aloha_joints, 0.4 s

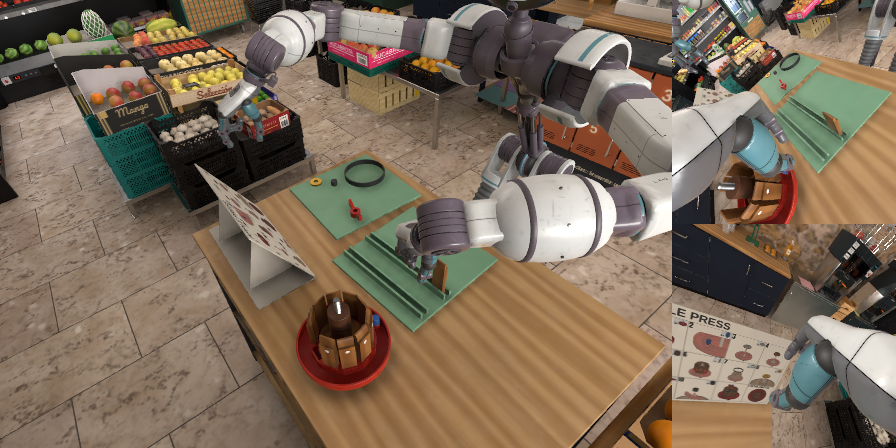R joints 127 55 -93 96 66 -79 62, 824 -347 1203, 0 0 -100, 94 -35 0, 43, tips 21 14 154, 21 101 155, 8 54 93. L joints 119 54 -96 88 127 -78 -75, 711 271 1097, 3 4 -100, 24 97 5, 12, tips 22 -35 154, 23 -81 155, 9 -54 92. Torso joints 484. Base. Camera 1136 698 1806, -36 -64 -68, -82 56 -10
[2.082, 0.951, -1.674, 1.531, 2.210, -1.367, -1.306, 0.10, 0.022, -0.035, 0.154, 0.023, -0.081, 0.155, 0.009, -0.054, 0.092, 2.208, 0.963, -1.629, 1.667, 1.154, -1.385, 1.087, 0.36, 0.021, 0.014, 0.154, 0.021, 0.101, 0.155, 0.008, 0.054, 0.093, 0.484, 0.000, 0.000, 0.000]

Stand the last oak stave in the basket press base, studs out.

[2.026, 0.876, -1.660, 1.569, 2.251, -1.701, -1.801, 0.10, 0.022, -0.035, 0.154, 0.023, -0.081, 0.155, 0.009, -0.054, 0.092, 2.205, 0.963, -1.631, 1.667, 1.153, -1.384, 1.087, 0.36, 0.021, 0.014, 0.154, 0.022, 0.101, 0.155, 0.008, 0.054, 0.093, 0.486, 0.000, 0.000, 0.000]
